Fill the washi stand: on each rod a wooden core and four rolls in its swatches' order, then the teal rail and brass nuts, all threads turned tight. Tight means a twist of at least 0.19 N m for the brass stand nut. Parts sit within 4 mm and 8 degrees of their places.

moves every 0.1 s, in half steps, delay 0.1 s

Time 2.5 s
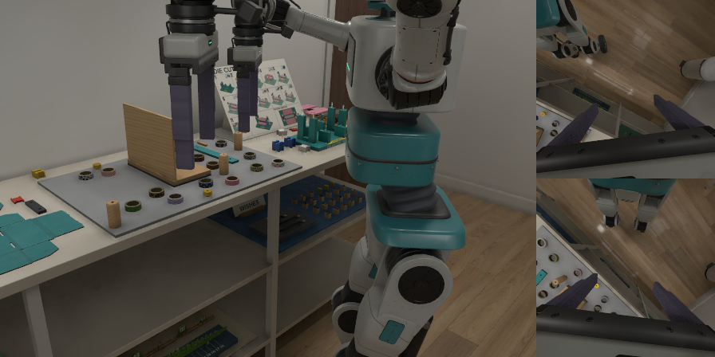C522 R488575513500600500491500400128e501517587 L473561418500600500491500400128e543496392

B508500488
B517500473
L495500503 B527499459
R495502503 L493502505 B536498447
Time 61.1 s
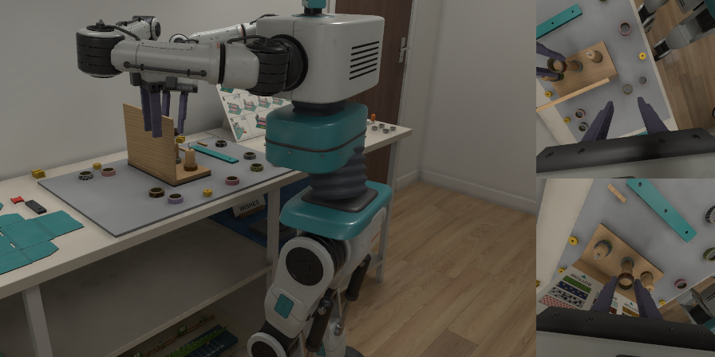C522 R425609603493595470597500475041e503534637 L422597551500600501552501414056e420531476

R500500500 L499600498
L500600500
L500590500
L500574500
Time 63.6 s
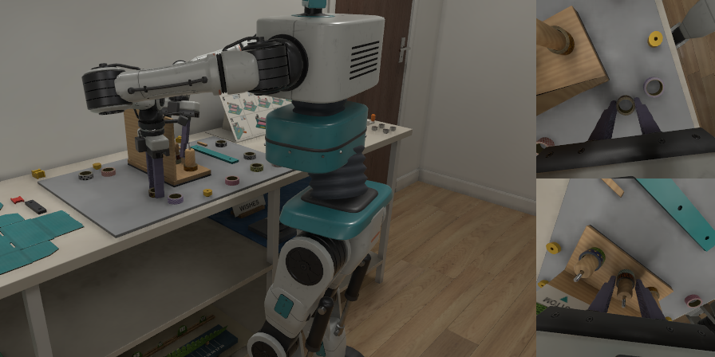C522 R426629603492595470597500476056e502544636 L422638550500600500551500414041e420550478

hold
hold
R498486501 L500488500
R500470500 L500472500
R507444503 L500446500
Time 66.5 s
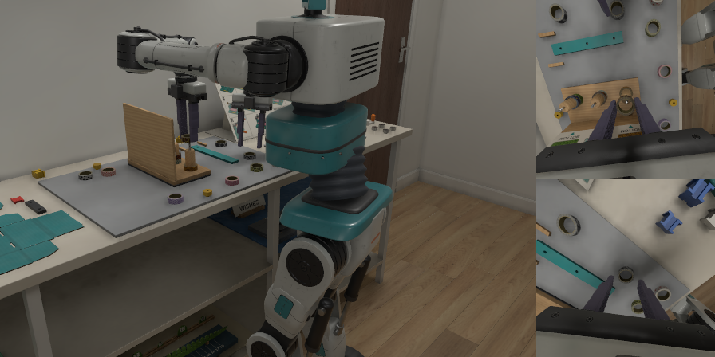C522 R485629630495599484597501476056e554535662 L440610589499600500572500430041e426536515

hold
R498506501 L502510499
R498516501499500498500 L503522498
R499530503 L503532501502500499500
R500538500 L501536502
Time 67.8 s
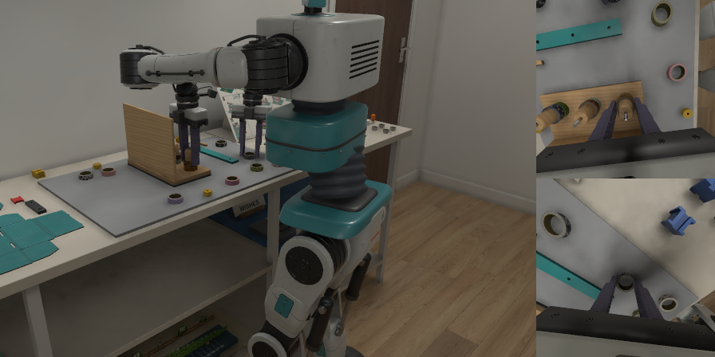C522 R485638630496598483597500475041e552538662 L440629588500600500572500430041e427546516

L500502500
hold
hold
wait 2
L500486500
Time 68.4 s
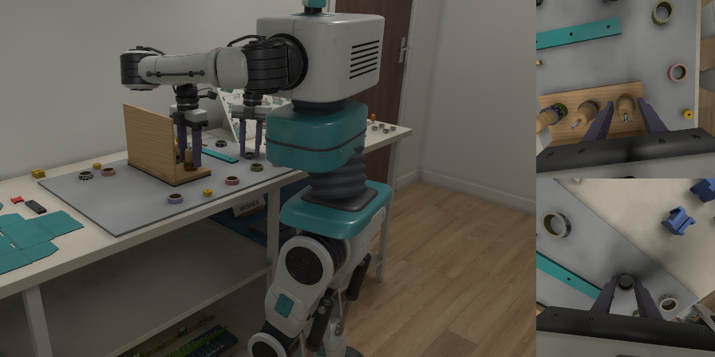C522 R485638630496598483597500475041e552538662 L441630588500600500572500430056e427546516

L500468500
L500442500
L500420500e495454496
L500404500e498442497
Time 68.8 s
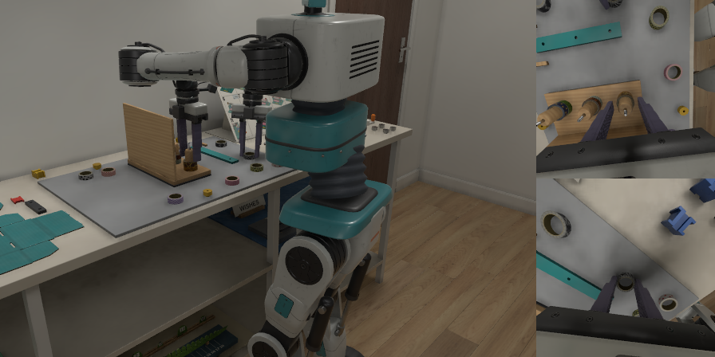C522 R485638630496598483597500475041e552538662 L441622588500600500572500430056e427543515

R499498498 L499396498
R498488497 L494394499498502501500
R492474491 L489398498498506501500
R473458475 L469404497495512503500
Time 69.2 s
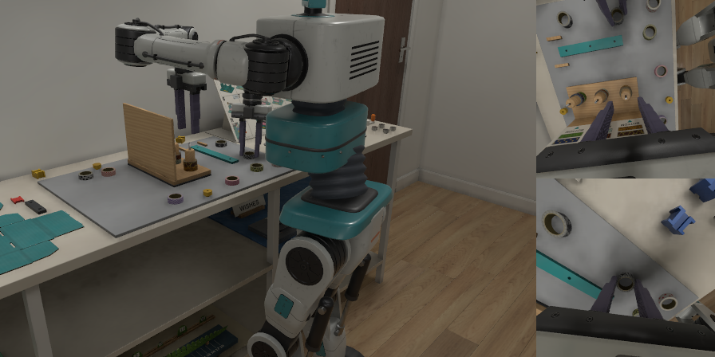C522 R484636630496598483597500475041e552538662 L440600588499600500571501430056e426531514

R453448457 L445418494493520507500
R440446444 L426446490491528508500
R431450438 L413474489492532510500
R429454435e420474475 L409494492493534512500e502488499
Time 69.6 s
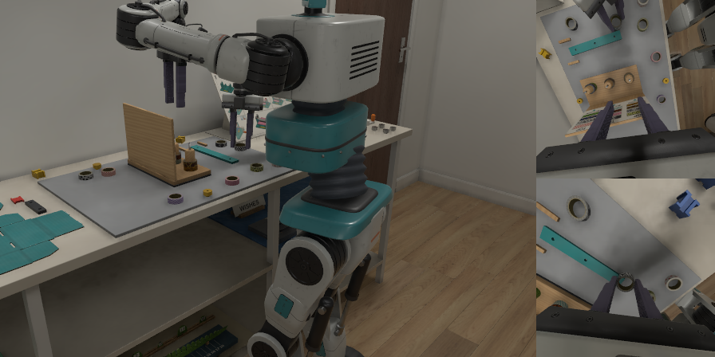C522 R475626621496598483597500475041e543534661 L429582587495600496560500420056e428522515

R429456435 L409504492493534515500
R428454433 L411506491493534515500
R428456433 L411508491495534513500
R428456433 L408506493497534514500
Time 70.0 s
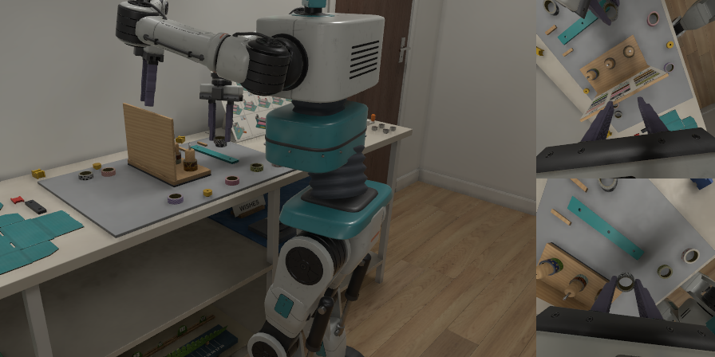C522 R460616606496598483597499475041e525529653 L409582584485599493537500407056e428521514

R428460433 L408506493499534516500
R435472440 L411506493499534516500
R447486451 L411506493499534516500
R469504473 L410510496500534514500e493506483
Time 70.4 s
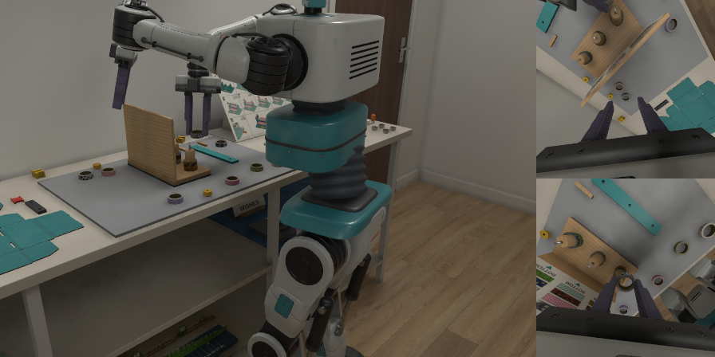C522 R444607591497598483597499475041e509526642 L389583582473596497512500401056e427523512

R489516491 L411516498501534516500
R500514500 L416534497501532516500
L426560498502530513500
L444582497503522508500
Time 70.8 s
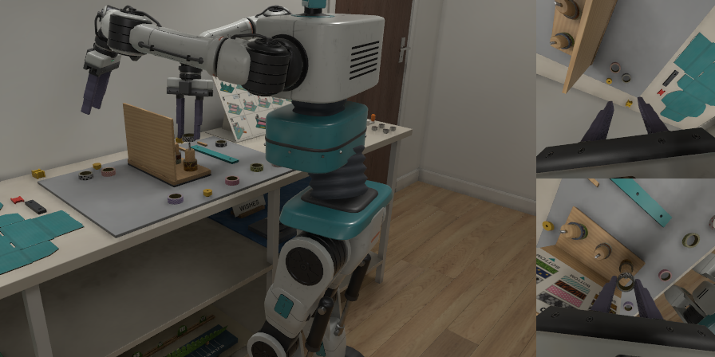C522 R441609588496598483597500475041e506528639 L369588581463593505486500401056e425527509

L467596498502512506500
L487604502501506504500e498548501
L497604502501502502500e503546508
L501596502e506546508
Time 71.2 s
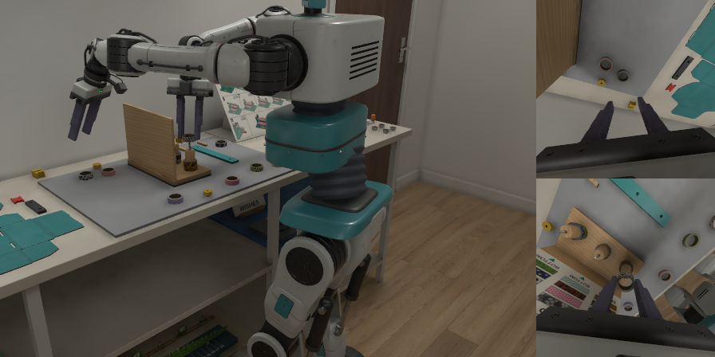C522 R441609588496598483597500475041e506528639 L361608580459591510475499403056e423538508

L502582499
L502556499
L500530500
L501512502
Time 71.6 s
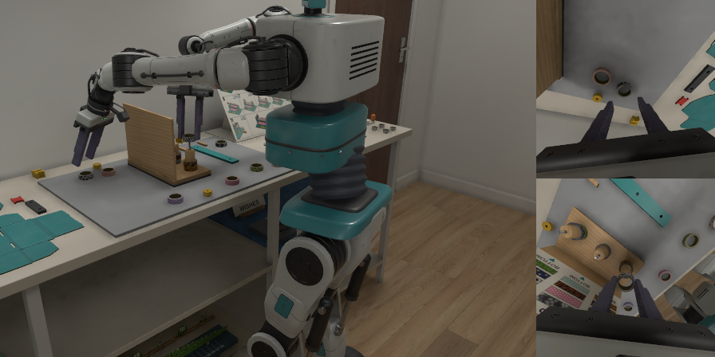C522 R441609588496598483597500475041e506528639 L361626580459591510475500403056e425547510

L500504500
L500502500
hold
hold
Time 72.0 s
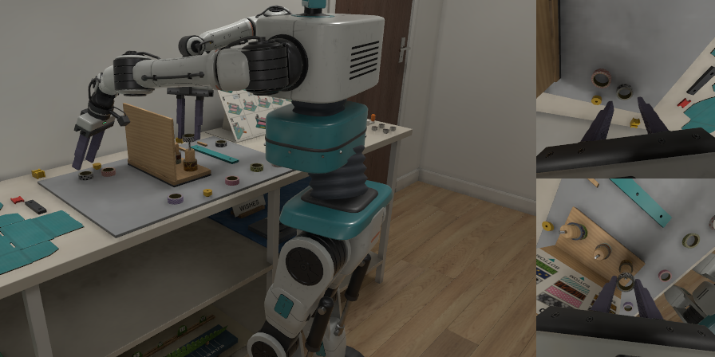C522 R441609588496598483597500475041e506528639 L361628580459591510475500403056e425548510

R500514500 L502508499
R499528498 L502518499
R497536499 L502530499
R498538501 L502536499
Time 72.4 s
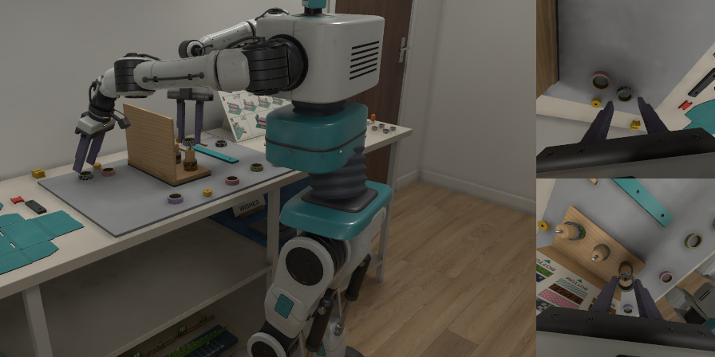C522 R440613588496598483597500475041e505529639 L361631580459591510475500403056e425549510

R501542502501500502500 L502530499
R500544500 L500520500500500500482
R502538499 L500510500
R500528500500500500515
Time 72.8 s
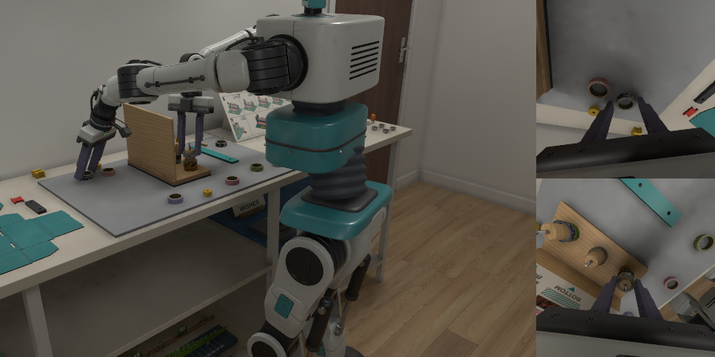C522 R441623588495598483597500475041e504534638 L361636580459591510475500403054e426553512

R500516500
hold
hold
L500500500500500500496
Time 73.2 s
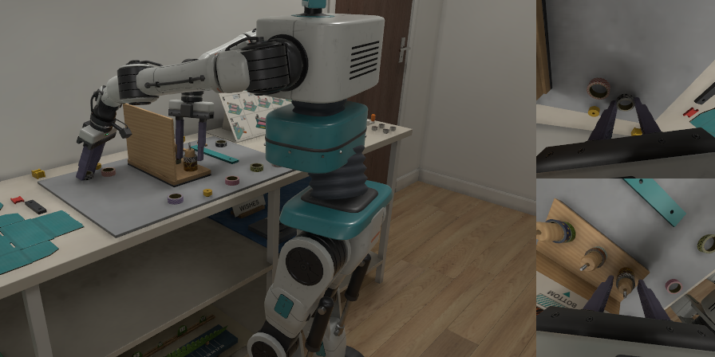C522 R441625588496598483597500475056e504536638 L361637580459591511475500403041e426553512

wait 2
R500486500 L500488500
R500468500 L500472500
R502442499e507460503 L500446500
R511424495502496499500e508450502 L500424500
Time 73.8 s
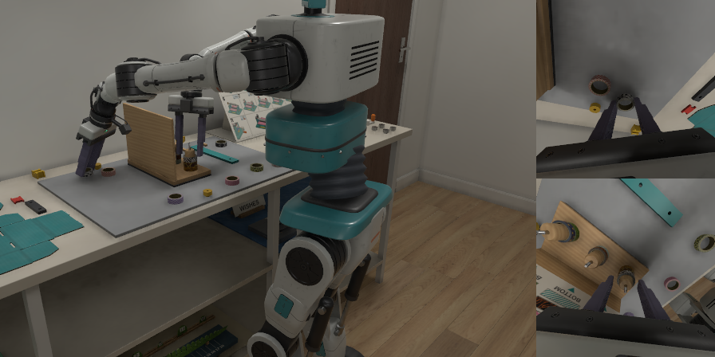C522 R441620588495598483597500475056e504534638 L361632580459591510475500403041e426552511

R536434485506484498500 L500408500500500500500e489444484
R562458474508474497500 L500402500
R575484468511468498500 L501398502
R578504466512464499500 L501400502
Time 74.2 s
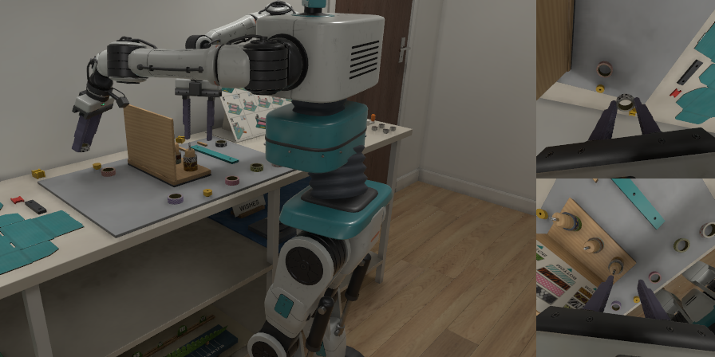C522 R450608584498599487599501489056e507524639 L361612580459591511475500403041e423541507

R577512467512464499500 L515406511500502500500
R575516468512466499500 L533416526500506500500e506454505
R572532470512468499500 L554434543500508500500e511458519
R562554474509472499500 L569454555500510500500
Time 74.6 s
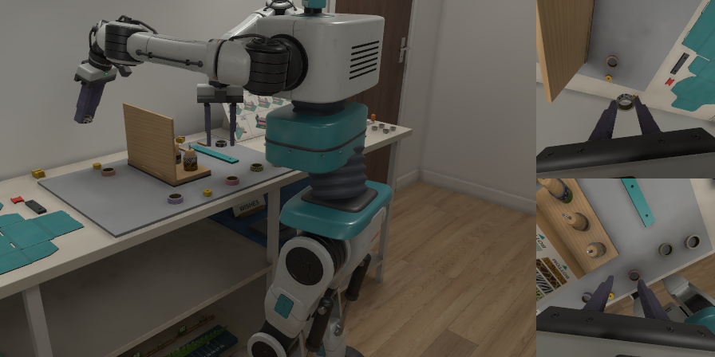C522 R469613576500600498598501519056e507521638 L368590586459591513471500404041e424528508

R536570482504484499500 L575466560500512500500
R513576494 L575468560500512500500
R502558499500498500500 L578468561499512498500
R500534500 L578466561499512498500e527478542
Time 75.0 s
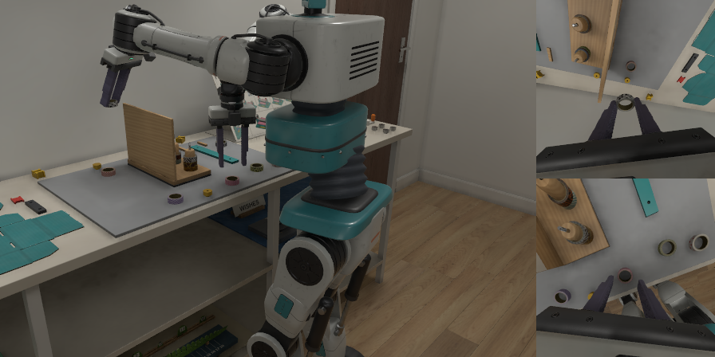C522 R474626574500600500596500526056e503526636 L383583598460590515464500407041e427525513

R500514500 L577466559500512500500e528476541
R500504500 L575470560500512500500e531484542
L576478562502512499500e533486545
L573494557502512499500e531496545
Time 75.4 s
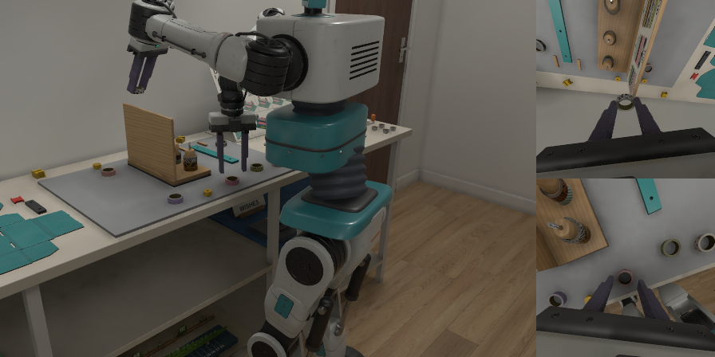C522 R474629574500600500596500527056e502529636 L400576611462591519455500411041e433521523

L550538538500508500500e516518528
L524580520500504500500
L507600507
R500500500 L501600502
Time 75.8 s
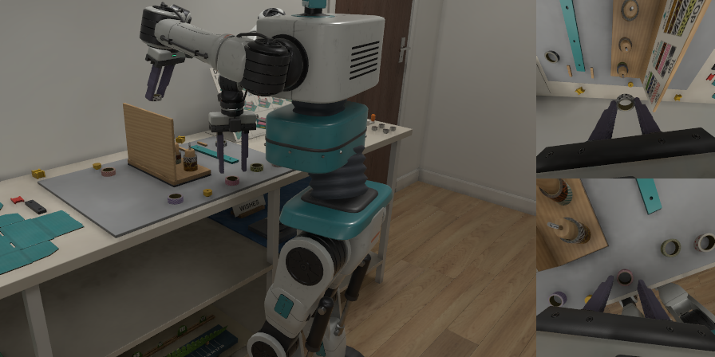C522 R474629574500600500596500527056e502529636 L409587619463591521451500413041e437524530

L500590500
L500576500e498534501
L500552500
L500528500
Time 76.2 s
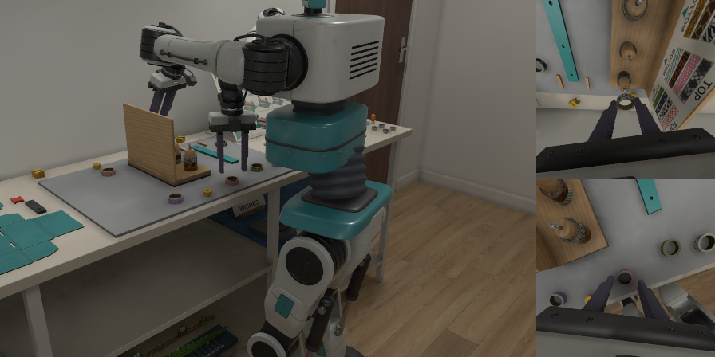C522 R474629574500600500596500527056e502529636 L409607619463591521451500413041e436535531

L499512498
hold
hold
hold
R498508501 L503512498
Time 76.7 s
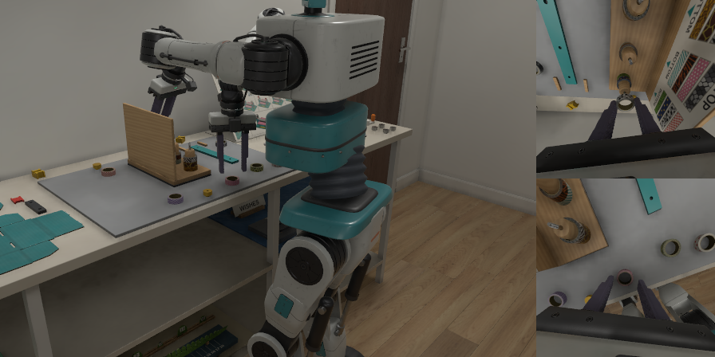C522 R474629574500600500596500527056e502529636 L409609619463591521451500413041e436536531

R498518501 L502526496
R497530499 L501534497
R497536499499500498500 L501536497
R498532501 L502542499
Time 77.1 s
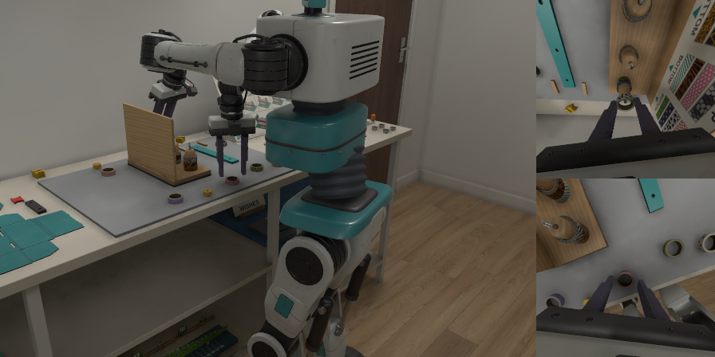C522 R474633574500600500596500527056e502532635 L409613618463591521451500413041e436539530

R500520500500500500482 L500544500
R500510500 L500538500
L500526500501500502515
L501514502
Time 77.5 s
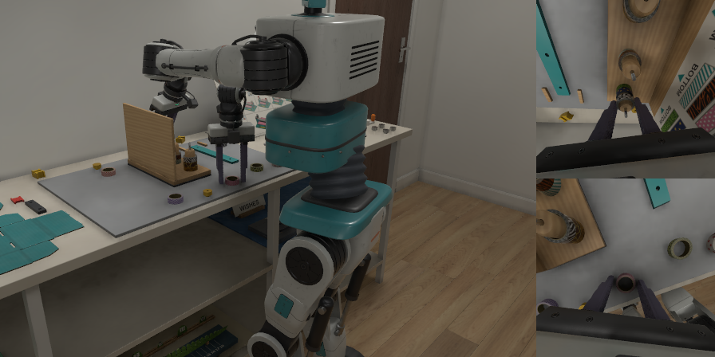C522 R474638574500600500596500527053e501535634 L409622618463591521451500413041e436544531

hold
L500502500
R500500500500500500495
hold
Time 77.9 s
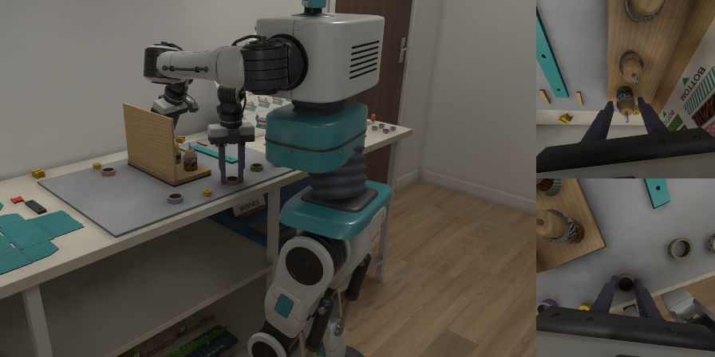C522 R474638574500600500596500527041e501535634 L409624618463590521451500413056e437545531

hold
L500486500e499482503
R500498500 L500468500e496474498
R500488500 L500440500
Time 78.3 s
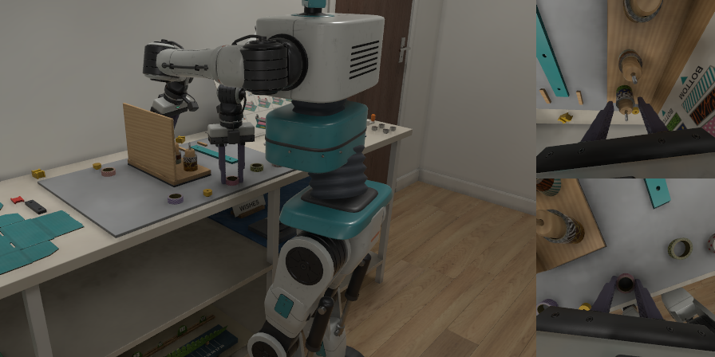C522 R474638574500600500596500527041e501535634 L409622618463590521451500413056e437544531

R500474500 L500418500
R500448500e508462504 L499402498
R498426501500502500500e513446505 L498396497
R490412507500506500500e520446511 L488396489499502498500
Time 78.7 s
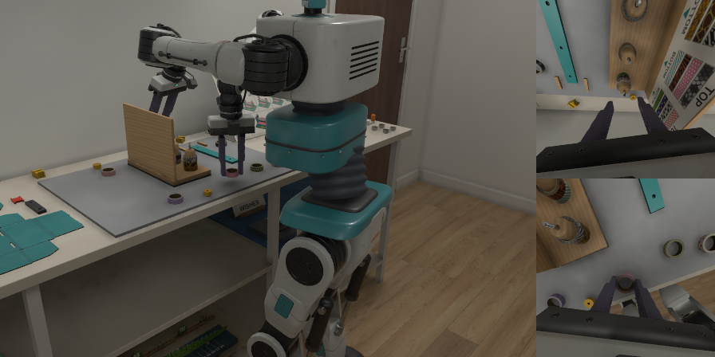C522 R473627574500600500596500527041e503527636 L409600618463590521451500413056e435532529

R479408515500510500500 L475404478499506498500
R461418524499518498500 L455420463500510500500
R444434536499526498500 L439440450500514500500
R432456542500532500500 L428462440500516500500e466482433
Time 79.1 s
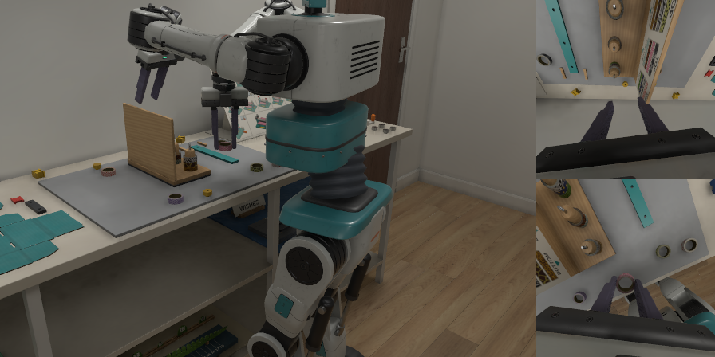C522 R467611578500600499599500516041e506520638 L402584612464590523446500416056e432525523

R427478545500534500500 L423482437500516500500
R425492546500534500500 L422504435500516500500
R425496549503534501500 L423524437500516500500
R426496548503536501500 L437552446498514501500
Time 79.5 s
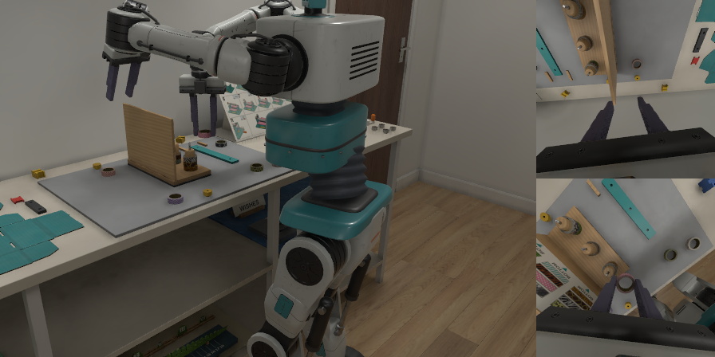C522 R451606588501600499600499490041e506520637 L385581597468590528436500424056e425524507

R426498548501536502500 L450576459498510501500e485538464
R426500548501534502500 L469594475500506500500e490544478
R428502547501534502500 L485602489e495546489
R438510540501528502500 L497608495500502500500e497546499
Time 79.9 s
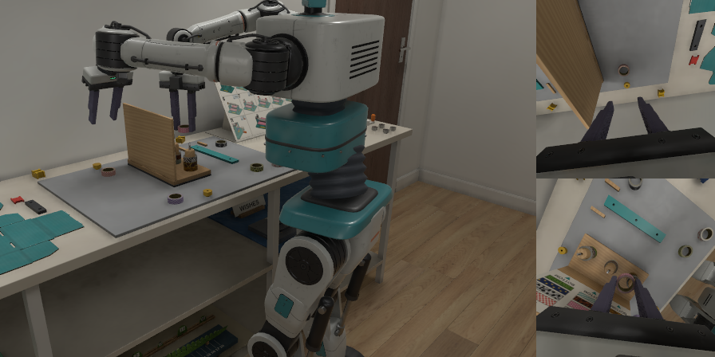C522 R434605598501600499593499464041e501523632 L376599589470591530430500428056e421533498

R451516531501522502500 L499604498
R474520518501512502500 L500596500
R492520506501504502500 L501584502
R498514501 L501556502
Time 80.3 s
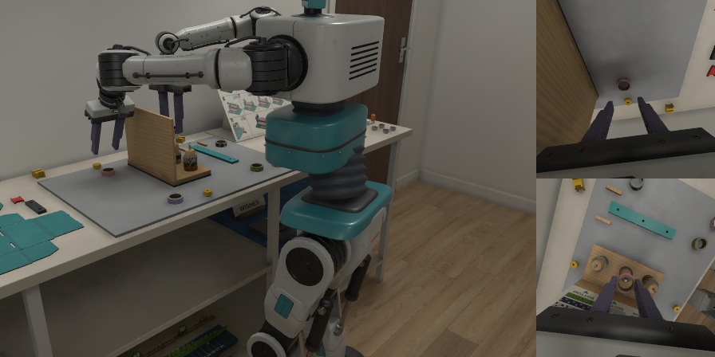C522 R425609604500600500587499451041e496528626 L376623589470591530430500429056e422546500

L500530500
L500512500
L502506499
hold
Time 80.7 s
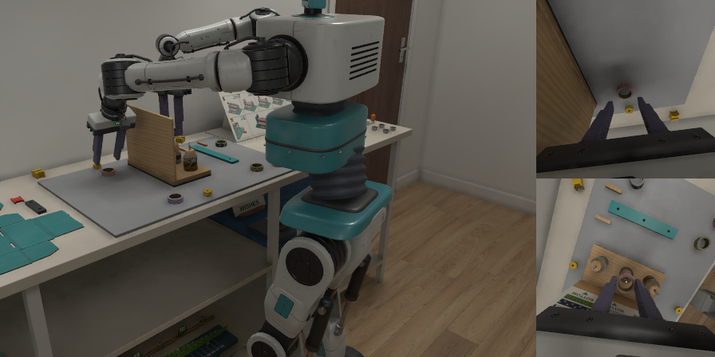C522 R425610604500600500587500451041e496529626 L376628589470591530430500429056e422548500

hold
hold
R501512497501500502500 L499506498
R502524496 L499516498
R502532496 L501530497
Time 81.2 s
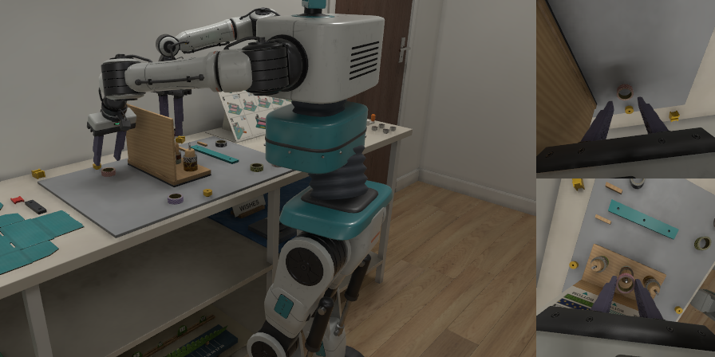C522 R425611603500600500587500451041e496529626 L376628589470591530430500429056e422549500

R502536499 L502536499
R500542500 L502532499
R500544500 L500520500498500501482
R500538500 L500510500
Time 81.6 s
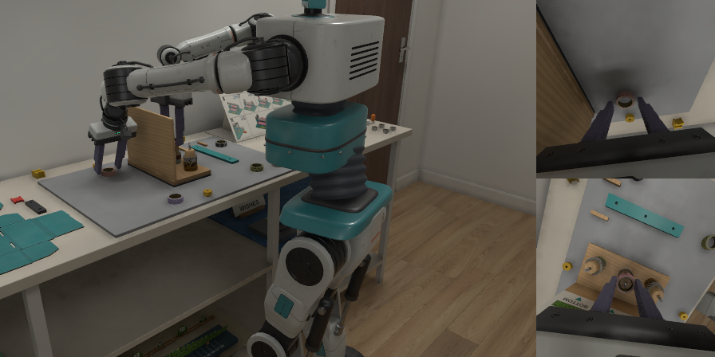C522 R426620603500600500587500451041e495535626 L376636588470591530430500429056e423553502

R500528500500500500515 L500504500
R500516500
hold
hold
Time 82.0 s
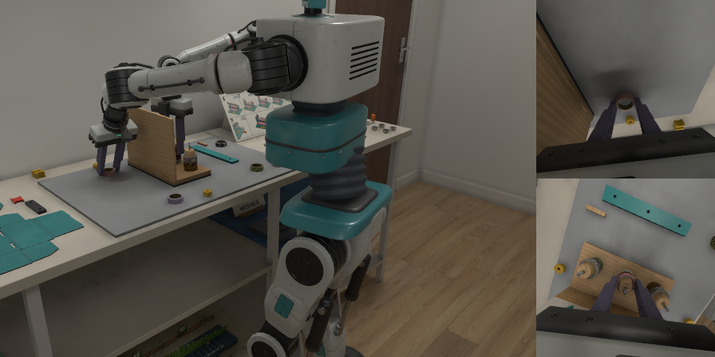C522 R426625603500600500587500451048e494537625 L376637588470591529430499429042e423553502

L500500500500500500496
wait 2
R503488505500502500500 L500488500e498486497
R509478516500504500500 L500472500e495478496
R523476540500510500500 L502444499e492468488
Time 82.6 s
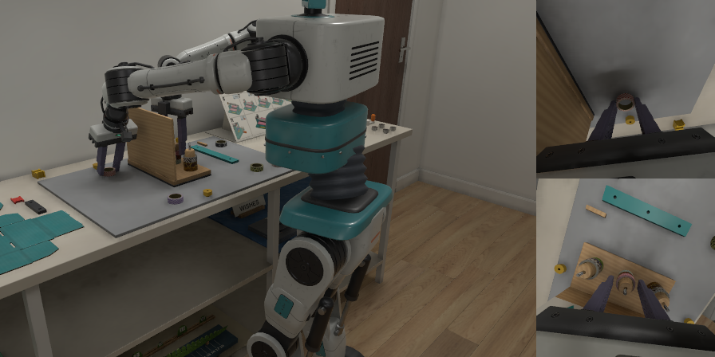C522 R426625603500600500587500451056e495536626 L376636588469591529430499429041e423552502

R538482566500516500500 L500422500e491460487
R548490584500522500500 L500406500e493454486
R551498591500524500500 L500398500e495448489
R552504593500524500500 L500396500
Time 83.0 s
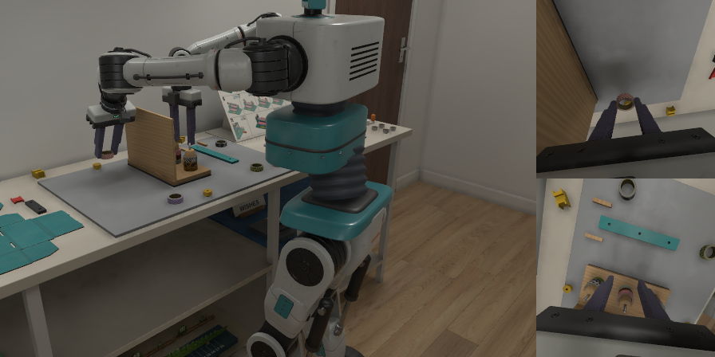C522 R433621617499600500580501441056e503532636 L376620588469591529430499429041e421544499

R553508595500524500500 L502398503
R553508595500522500500 L508400509500498500500
R552506593499522498500 L519402516500494500500
R552508593499524498500 L534414532500492500500e513454530
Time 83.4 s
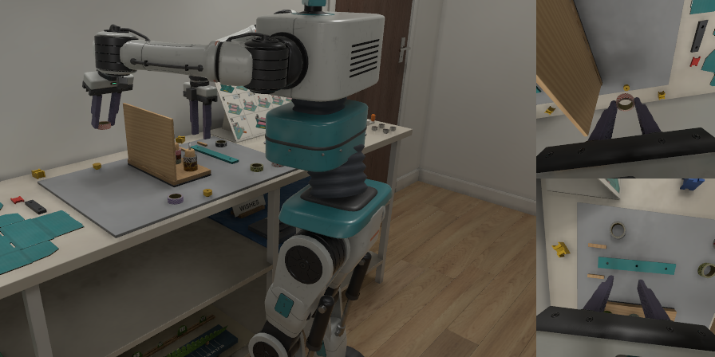C522 R444622638499600500568501427056e516531648 L377596589469591529430500428041e421533498

R551512591502524499500e547502526 L551430545500488500500e520454547
R547516582502520499500 L563452556500484500500e524468556
R535520566500516500500 L570472563500484500500e529476567
R519526535500510500500 L572492567500484500500e534486571
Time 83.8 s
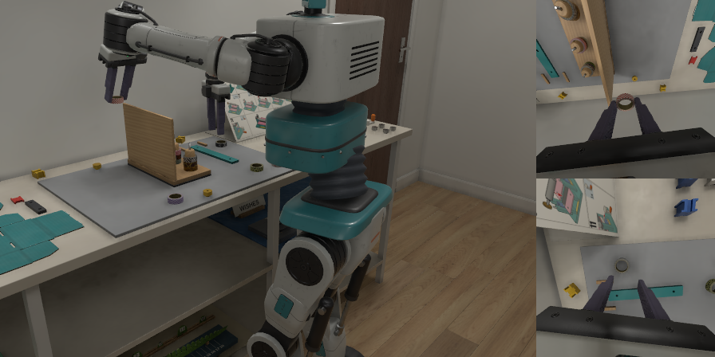C522 R455624658500600500555500416056e526532654 L387581599467590527437500422041e425524507

R505526511 L574506568500484500500e539496575
R500514500 L570526563500484500500e541508571
L562548555500486500500e539520563
R500500500 L539574536502492499500e521536541
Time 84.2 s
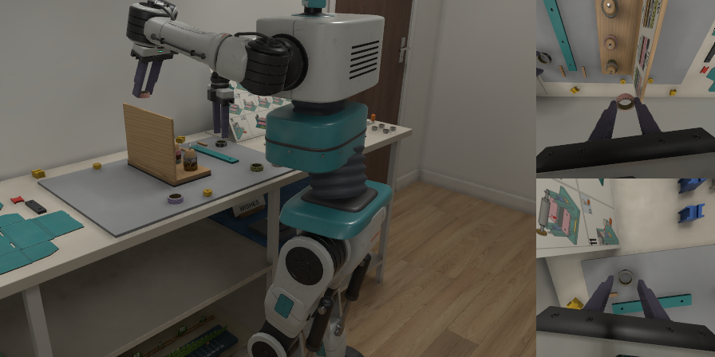C522 R457629663500600500551500414056e527534655 L403582614464591522447499415041e433523524

L520592518503496501500e506542520
L506592505
L501578502500500500500
L500554500
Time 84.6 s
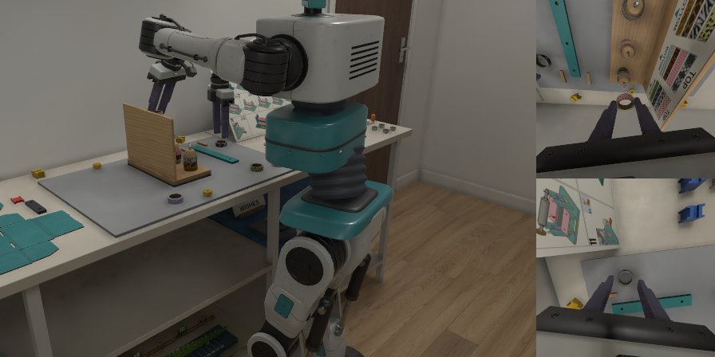C522 R457629663500600500551500414056e527534655 L409600619462590521451500413041e436531530

L500530500
L499512498
L499504498
hold
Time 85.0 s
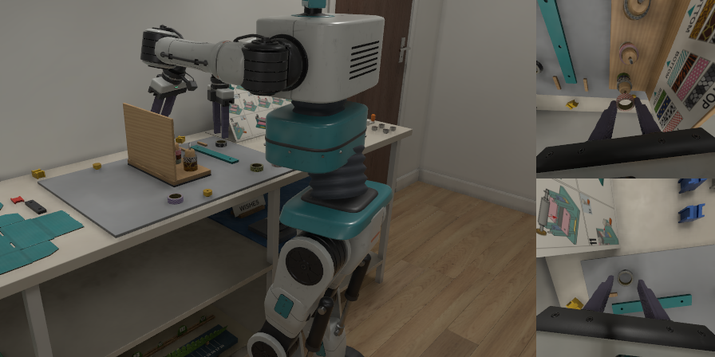C522 R457629663500600500551500414056e527534655 L409608619463590520451500413041e436536531

hold
hold
R500508500 L502508499
R500518500 L503520498
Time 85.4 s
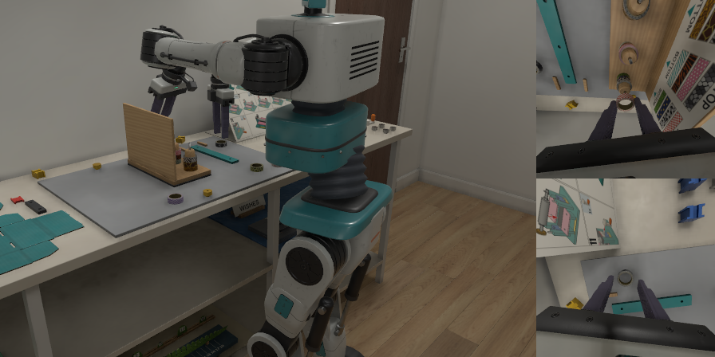C522 R457629663499600500551500414056e527534655 L409609619463590520451500413041e436536531

R498530501 L503530498
R498538501 L501534497
R500534500 L499534498
R500522500500500500482 L500530500
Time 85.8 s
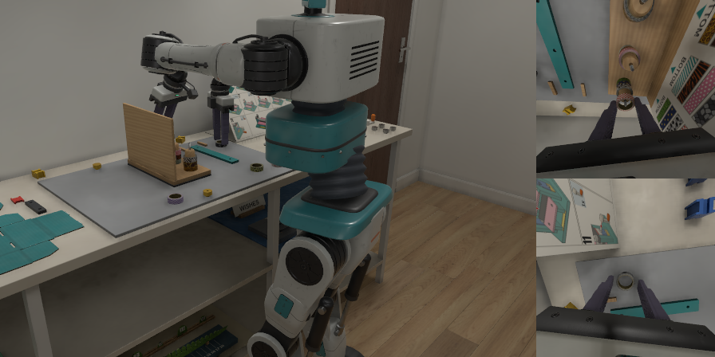C522 R457636663500600500551500414056e526538655 L409615618463591520451500413041e436539531

R500510500 L501522502
L500518500500500500515
L500512500
R500500500
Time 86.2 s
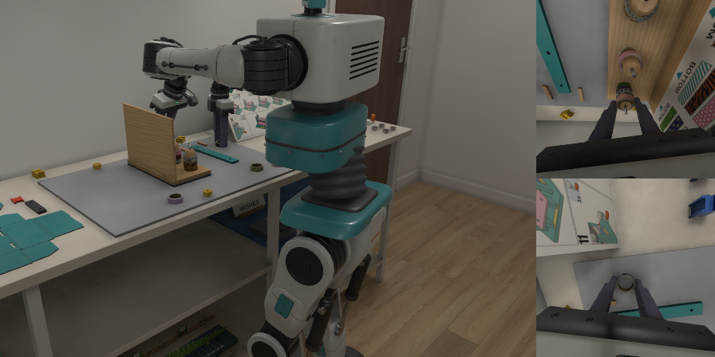C522 R457638663500600500551500414042e525539654 L409620618463591520451500413041e436543531

hold
R500500500500500500495
hold
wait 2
L500488500
